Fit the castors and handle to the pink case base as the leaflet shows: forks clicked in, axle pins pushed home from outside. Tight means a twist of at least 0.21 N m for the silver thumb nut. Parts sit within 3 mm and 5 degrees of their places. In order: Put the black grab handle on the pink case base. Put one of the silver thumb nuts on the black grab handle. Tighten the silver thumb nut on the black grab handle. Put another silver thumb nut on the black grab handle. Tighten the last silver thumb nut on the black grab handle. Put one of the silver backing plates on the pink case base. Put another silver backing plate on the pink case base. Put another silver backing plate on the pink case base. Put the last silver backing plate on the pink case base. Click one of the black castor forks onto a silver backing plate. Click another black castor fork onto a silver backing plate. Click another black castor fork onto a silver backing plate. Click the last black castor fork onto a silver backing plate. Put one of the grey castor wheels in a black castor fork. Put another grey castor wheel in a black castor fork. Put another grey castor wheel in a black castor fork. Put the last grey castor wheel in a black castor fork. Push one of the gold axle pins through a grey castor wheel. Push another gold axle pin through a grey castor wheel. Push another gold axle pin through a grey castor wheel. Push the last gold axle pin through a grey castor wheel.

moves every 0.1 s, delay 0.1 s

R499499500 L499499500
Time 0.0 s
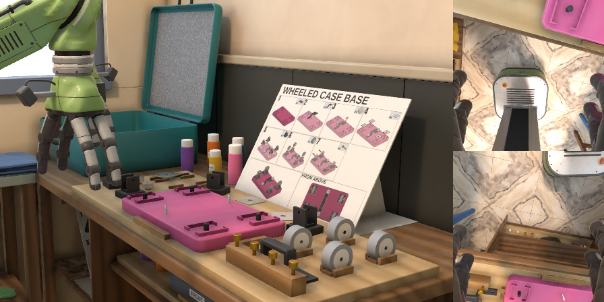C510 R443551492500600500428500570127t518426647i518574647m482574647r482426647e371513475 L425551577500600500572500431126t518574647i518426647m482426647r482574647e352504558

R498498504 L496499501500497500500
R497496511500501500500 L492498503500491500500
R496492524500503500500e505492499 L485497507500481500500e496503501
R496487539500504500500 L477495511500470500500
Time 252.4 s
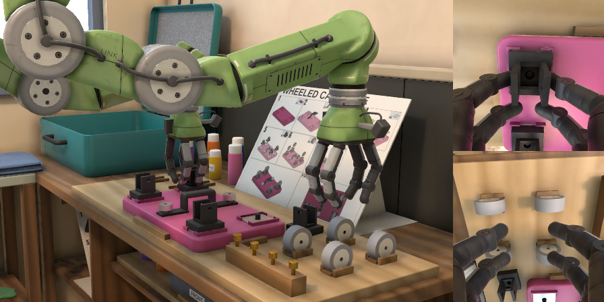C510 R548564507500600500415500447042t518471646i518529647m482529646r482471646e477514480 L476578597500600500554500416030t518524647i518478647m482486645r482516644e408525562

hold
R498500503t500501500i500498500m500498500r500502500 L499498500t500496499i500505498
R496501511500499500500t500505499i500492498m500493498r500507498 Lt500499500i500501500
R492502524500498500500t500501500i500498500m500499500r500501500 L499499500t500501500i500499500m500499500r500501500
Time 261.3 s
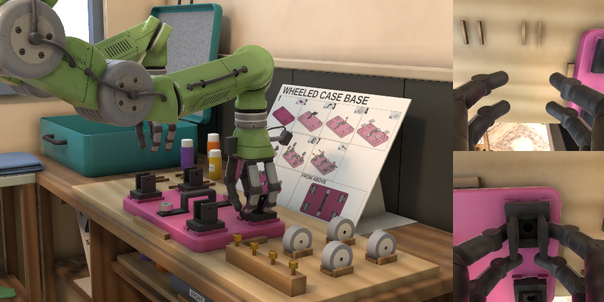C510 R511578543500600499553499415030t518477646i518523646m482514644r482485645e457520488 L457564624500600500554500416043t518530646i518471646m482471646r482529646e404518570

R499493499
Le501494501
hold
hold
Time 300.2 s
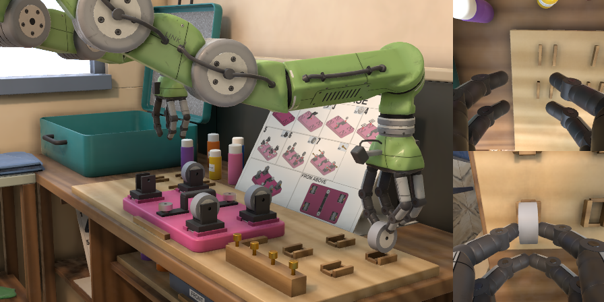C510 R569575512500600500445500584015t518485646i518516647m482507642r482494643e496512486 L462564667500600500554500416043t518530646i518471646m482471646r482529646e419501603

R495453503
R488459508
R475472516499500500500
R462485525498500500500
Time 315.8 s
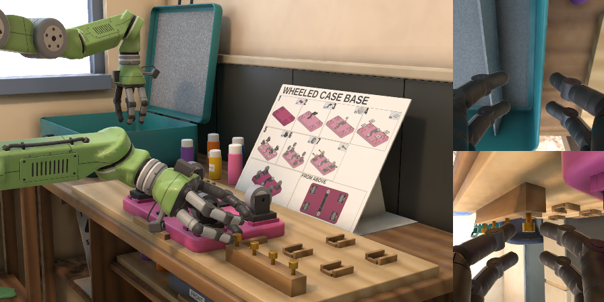C510 R504576507586542472531500595024t518480647i518520647m482520647r482480647e384542484 L431559699500600500554500416043t518530646i518471646m482471646r482529646e388502635

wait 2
R500500499
hold
Rt500503500i500496500m500496500r500503500
Rt500505500i500494500m500494500r500505500
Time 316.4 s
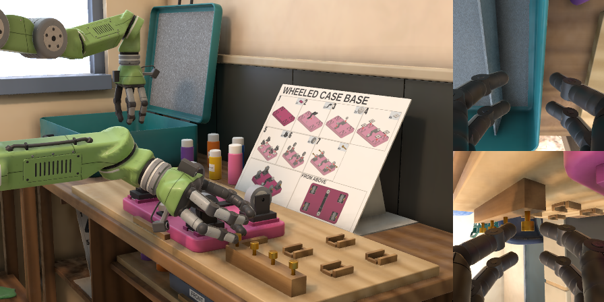C510 R505576507586542472531500595024t518480647i518520647m482520647r482480647e385542485 L431559699500600500554500416043t518530646i518471646m482471646r482529646e388502635

Rt500505500i500494500m500494500r500505500
Rt500505500i500494500m500494500r500505500
Rt500505500r500505500
Rt500505498i500492497m500493497r500507497
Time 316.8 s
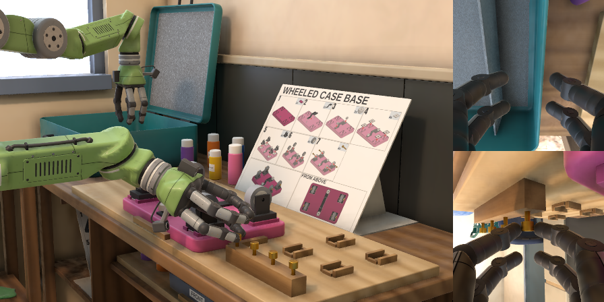C510 R505576507586542472531500595012t518486647i518514647m482513647r482486647e385542485 L431559699500600500554500416043t518530646i518471646m482471646r482529646e388502635

Rt500512494i500481491m500483492r500516492
Rt500517491i500473485m500477487r500522488
R499499499t500516492i500475487m500483490r500517491
R499496499t500517491i500473485m500482489r500518490
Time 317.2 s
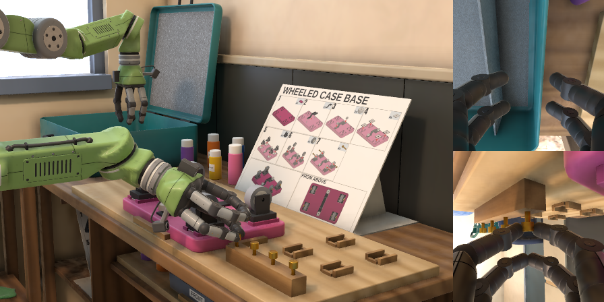C510 R505576507586542472531500595008t518488646i518512646m482504643r482494643e385542485 L431559699500600500554500416043t518530646i518471646m482471646r482529646e388502635

R499491499t500518491i500472485m500481489r500519490
R500483499i500472484
R500477499501500500500
R500475500502500501500
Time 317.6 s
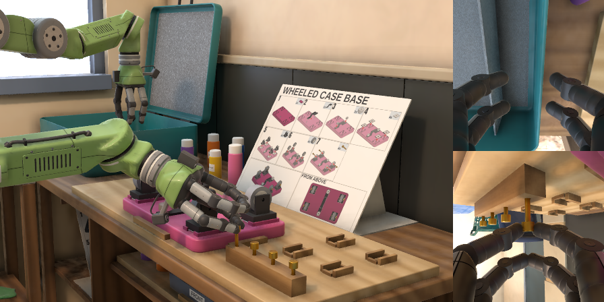C510 R505571507586542472531500595008t519488646i518512646m482504643r482494643e385542485 L431559699500600500554500416043t518530646i518471646m482471646r482529646e388502635

R502477500503501503500
R506485503509502508500
R511493506516503514500
R514500509521504520500
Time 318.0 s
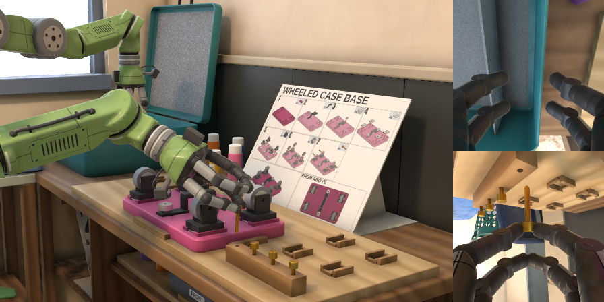C510 R507564508582552475533494594008t519488646i518512646m482504643r482494643e386541487 L431559699500600500554500416043t518530646i518471646m482471646r482529646e388502635

R516504511524506523500
R517506512524507525500
R518506512524508526500
R518505512523509526500
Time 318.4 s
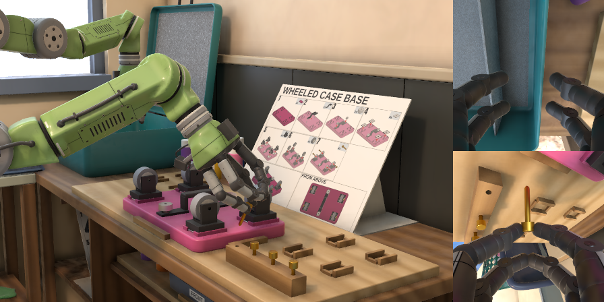C510 R513567513558581490546477586008t519488646i518512646m482504643r482494643e403543496 L431559699500600500554500416043t518530646i518471646m482471646r482529646e388502635

R517506511522509527500
R517507511520510528500
R517507511519510529500
R517507511518511529500
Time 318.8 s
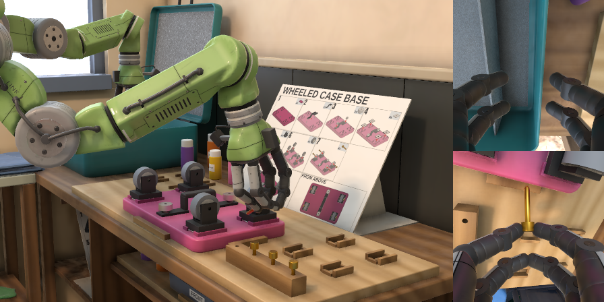C510 R519571519523597511566476571008t519488646i518512646m482504643r482494643e429538501 L431559699500600500554500416043t518530646i518471646m482471646r482529646e388502635

R517507510516511529500
R516508510514509528500
R513509508512508524500
R507508505507506516500
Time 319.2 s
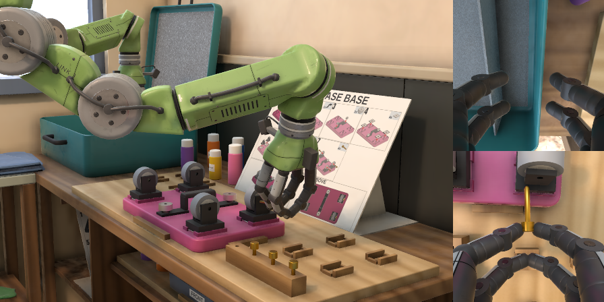C510 R525574524486594531582493557008t519488646i518512646m482504643r482494643e455526500 L431559699500600500554500416043t518530646i518471646m482471646r482529646e388502635

R502505502504503508500
R499502501
R498500500500500500500
hold
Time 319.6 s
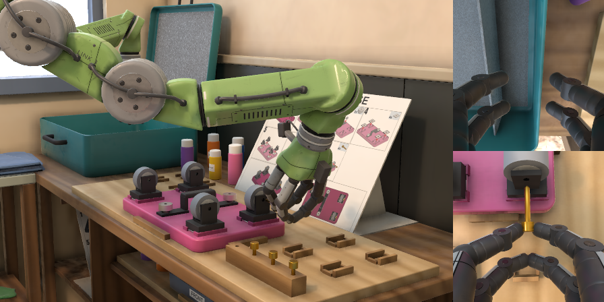C510 R527576526477590537585500553008t519488646i518512646m482504643r482494643e464520499 L431558699500600500554500416043t518530646i518471646m482471646r482529646e388502635

hold
hold
hold
R499500500
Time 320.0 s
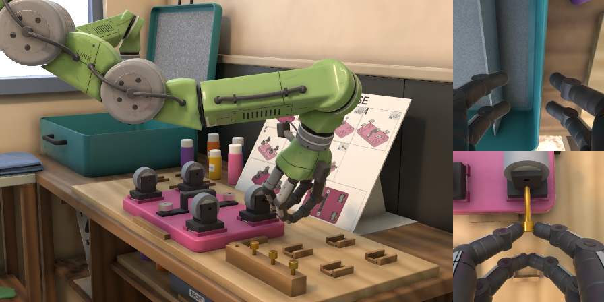C510 R527576526477590537585500553008t519488646i518512646m482504643r482494643e464520499 L431559699500600500554500416043t518530646i518471646m482471646r482529646e388502635

R498500501
hold
R498499501
hold
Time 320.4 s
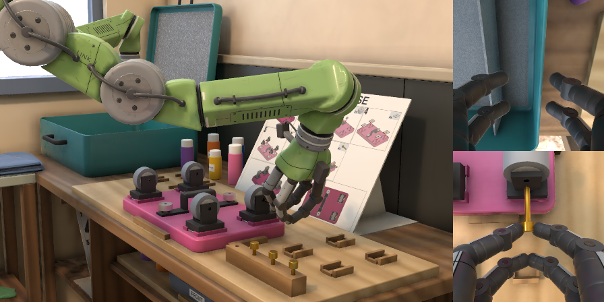C510 R527576526477590537585500553008t519488646i518512646m482504643r482494643e463520500 L431558699500600500554500416043t518530646i518471646m482471646r482529646e388502635

hold
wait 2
R498498501
R497498502
R497499502
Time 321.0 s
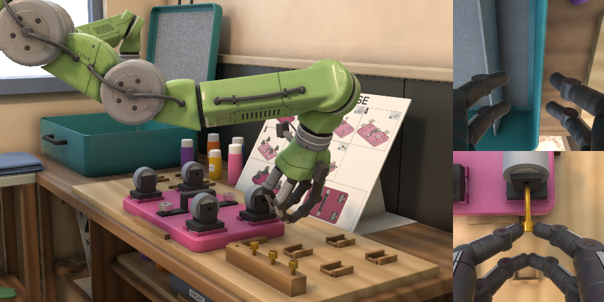C510 R526576527477590537585500553008t519488646i518512646m482504643r482494643e463520500 L431558699500600500554500416043t518530646i518471646m482471646r482529646e388502635

R497500502
R497499502
R497499502
hold
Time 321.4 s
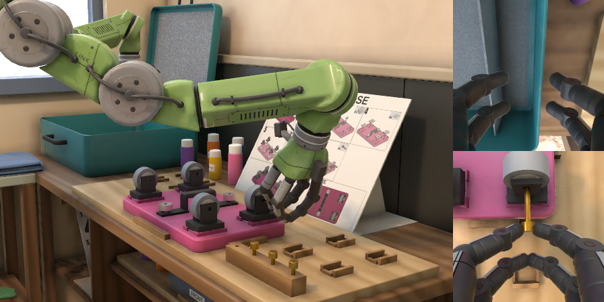C510 R526576528477590537585500553008t519488646i518512646m482504643r482494643e463521500 L431559699500600500554500416043t518530646i518471646m482471646r482529646e388502635

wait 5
R498498499
hold
hold
R499499500
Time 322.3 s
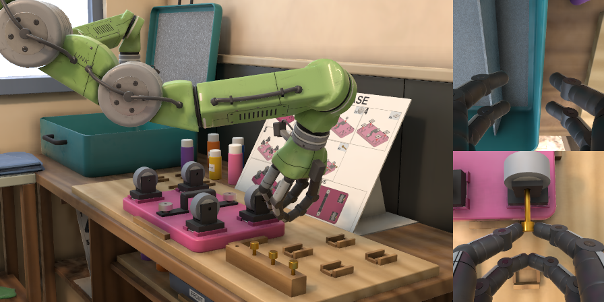C510 R525576528477590537585500553008t519488646i518512646m482504643r482494643e462521500 L431559699500600500554500416043t518530646i518471646m482471646r482529646e388502635

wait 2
R498499501
R497499503
R496499504
R496499503
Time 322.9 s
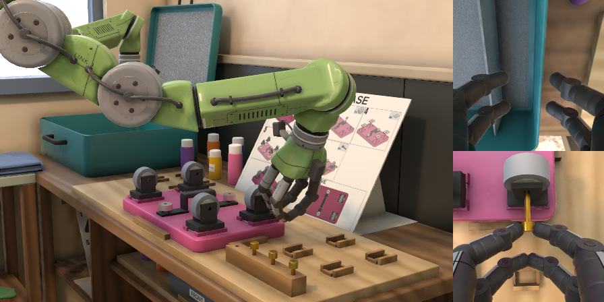C510 R525576529477590537585500553008t519488646i518512646m482504643r482494643e462521501 L431559699500600500554500416043t518530646i518471646m482471646r482529646e388502635

hold
hold
R499499500
hold
R498499501
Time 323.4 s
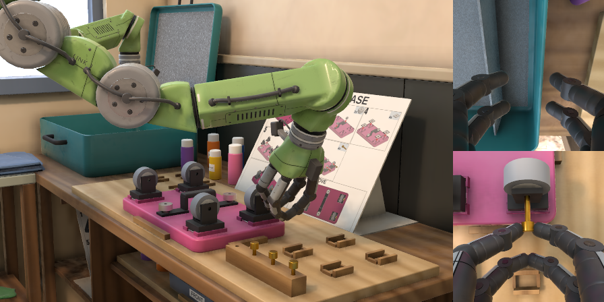C510 R524576530477590537585500553008t518488646i518512646m482504643r482494643e461522501 L431559699500600500554500416043t518530646i518471646m482471646r482529646e388502635

R496499504
R495499506
R495499507
R495499506
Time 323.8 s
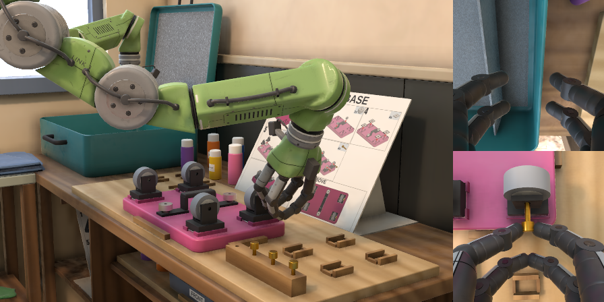C510 R523576532477590536585500553008t518488646i518512646m482504643r482494643e460522502 L431559699500600500554500416043t518530646i518471646m482471646r482529646e388502635

R494499506
R494499506
R495499506
R496499505
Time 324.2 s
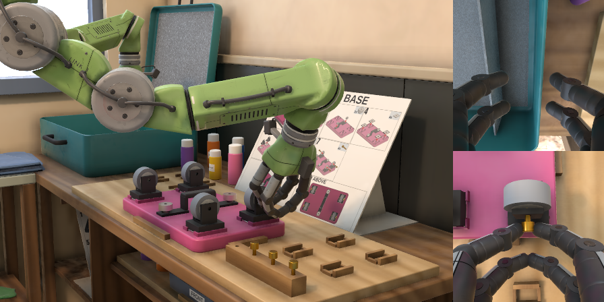C510 R521576534477590537585500553008t518488646i518512646m482504643r482494643e459524503 L431559699500600500554500416043t518530646i518471646m482471646r482529646e388502635

R496499504
hold
R498498501
hold
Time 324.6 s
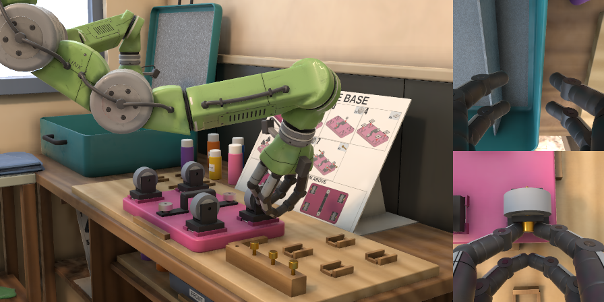C510 R521576536477590536585500553008t518488646i518512646m482504643r482494643e458524503 L431559699500600500554500416043t518530646i518471646m482471646r482529646e388502635

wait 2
Rt500512494i500479490m500486493r500514493
Rt500504498i500494497m500496498r500504498
Rt500499500i500501500m500501500r500499500
Rt500499500m500501500r500499500
Rt500499500i500502500m500501500r500498500
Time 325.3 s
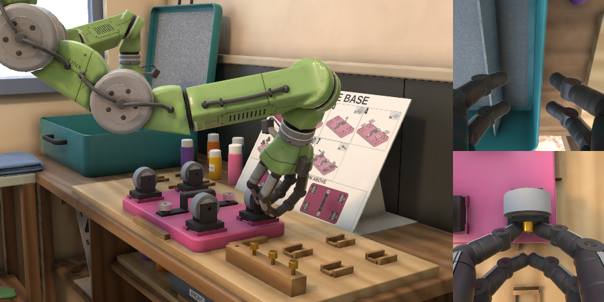C510 R520576536477590537585500553010t518487646i518513646m482506644r482493643e458524503 L431558699500600500554500416043t518530646i518471646m482471646r482529646e388502635

Rt500498500i500502500m500502500r500498500
Rt500495500i500506500m500508501r500494501
Rt500494500i500508500m500510502r500492502
Rt500497500i500508500m500510502r500492502
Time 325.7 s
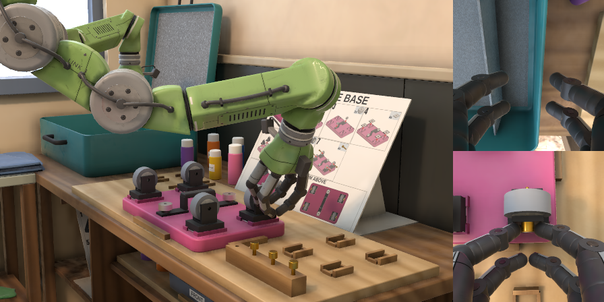C510 R520576536477590537585500553015t518484646i518514646m482509644r482490644e458524503 L431558699500600500554500416043t518530646i518471646m482471646r482529646e388502635

Ri500508501r500494502
R499499499i500503501m500504501r500496501
R499494498500500499500t500500501i500499501
R498488496499499497500
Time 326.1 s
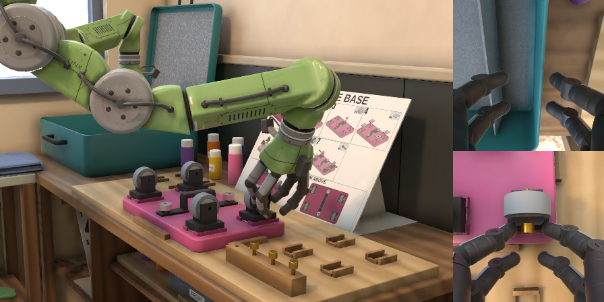C510 R520576536477590537585500553027t518481646i518523646m482518646r482482646e458524503 L431559699500600500554500416043t518530646i518471646m482471646r482529646e388502635

R496481491496497490500i500498500
R493479486492495483500
R489484480489492476500m500501500
R488491477486490472500
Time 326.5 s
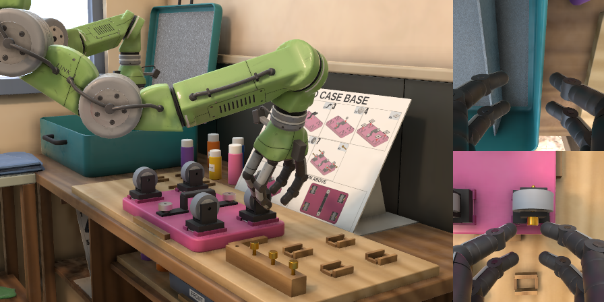C510 R520570533488594531582491557025t518480647i518521647m482519646r482481646e452527503 L431559699500600500554500416043t518530646i518471646m482471646r482529646e388502635

R488497475484490471500
R489499474482490471500
R489501475481490472500
R489501475480491472500
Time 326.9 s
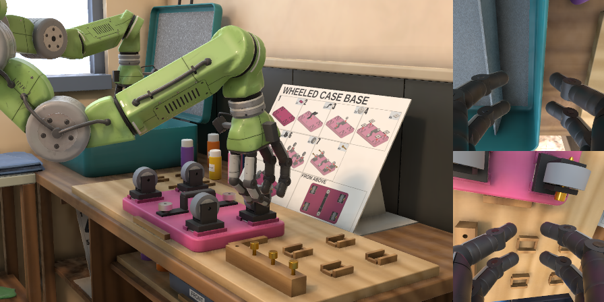C510 R516567522525596512566474571025t518480647i518521647m482520646r482481646e430537502 L431559699500600500554500416043t518530646i518471646m482471646r482529646e388502635

R488502474479492473500
R489502474478492473500
R489502474476493473500
R489503474476494474500
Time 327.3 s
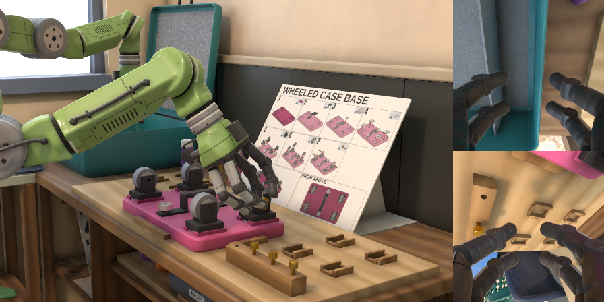C510 R513567511559580491546475585025t518480647i518521647m482520646r482481646e405542497 L431559699500600500554500416043t518530646i518471646m482471646r482529646e388502635

R490504474476495475500
R491507476476496476500
R492515482481497481500
R494522488487497487500
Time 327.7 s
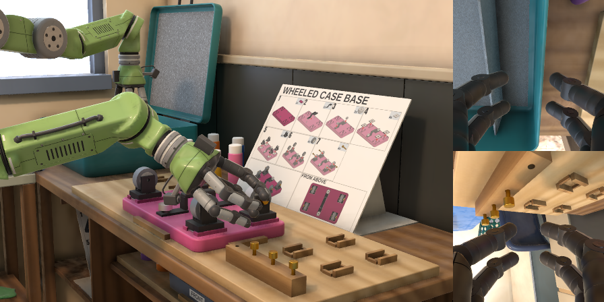C510 R510567501581553476534490593025t518480647i518521647m482520646r482481646e385542490 L431559699500600500554500416043t518530646i518471646m482471646r482529646e388502635

R497523494493498493500
R499518498
R499510499
hold
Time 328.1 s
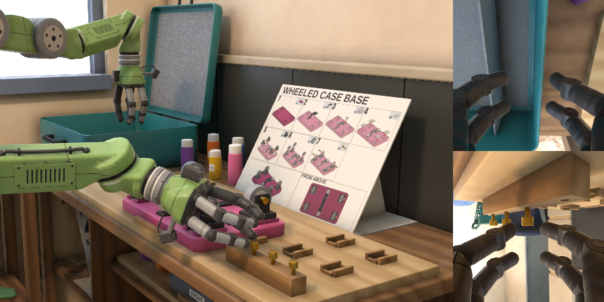C510 R509575497590534472530500595025t518480647i518521647m482520646r482481646e381542488 L431559699500600500554500416043t518530646i518471646m482471646r482529646e388502635

hold
hold
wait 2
R501500499
hold
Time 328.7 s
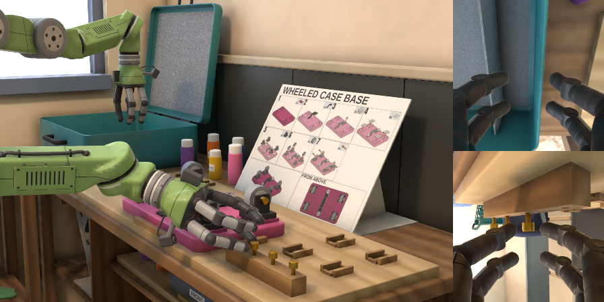C510 R509576497589535472530500595025t518480647i518521647m482520646r482481646e381542488 L431559699500600500554500416043t518530646i518471646m482471646r482529646e388502635

R500500499
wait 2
R502500498
R504499497
R505499497
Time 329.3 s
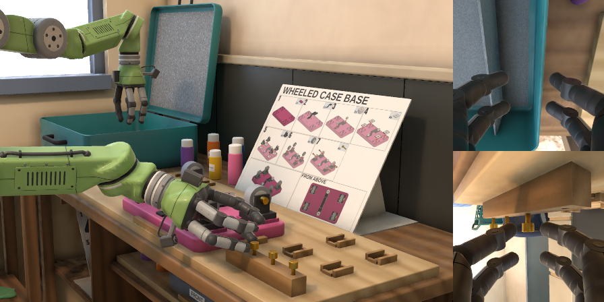C510 R509577497589535472530500595025t518480647i518521647m482520646r482481646e382542488 L431559699500600500554500416043t518530646i518471646m482471646r482529646e388502635

R504500497
hold
hold
hold
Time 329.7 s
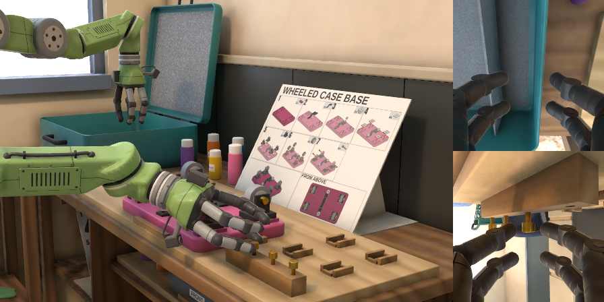C510 R511576496589535472530500595025t518480647i518521647m482520646r482481646e383542489 L431559699500600500554500416043t518530646i518471646m482471646r482529646e388502635

hold
R500499499t500504499i500497499m500498500r500502500
Rt500506499i500494499m500492500r500504500
Rt500506500i500495500m500496500
Rt500504500i500496500m500495500r500504500
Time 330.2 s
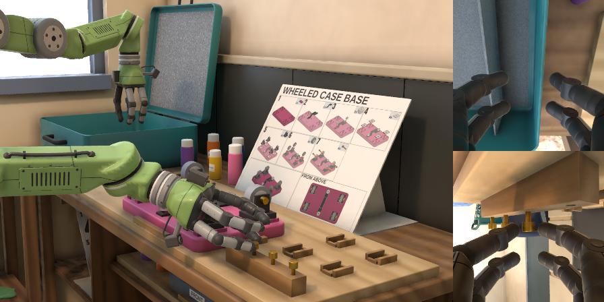C510 R511576496589535472530500595016t518485646i518517646m482516647r482483646e383542489 L431559699500600500554500416043t518530646i518471646m482471646r482529646e388502635

R499500499t500504500i500496500m500495500r500504500
Ri500495500r500504500
Rt500501500i500499500m500499500r500501500
Rt500507496i500489495m500491495r500509496
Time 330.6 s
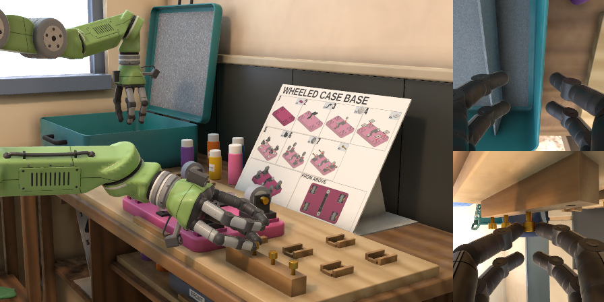C510 R511576496589535472530500595011t518488647i518515647m482511647r482487646e383542489 L431559699500600500554500416043t518530646i518471646m482471646r482529646e388502635

Rt500515493i500479490m500481490r500518491
Rt500518491i500475487m500478488r500522489
R500499499t500518491i500473486m500481490r500519490
R500496499t500518491r500519490
